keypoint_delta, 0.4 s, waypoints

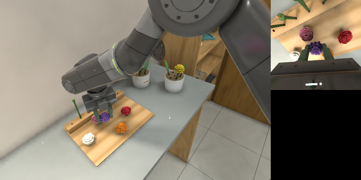R -151 478 427, 0 100 0, 89 0 45, 40. Camera 541, -4 63 77, 100 6 0

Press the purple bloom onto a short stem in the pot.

R419374558499500528502500474
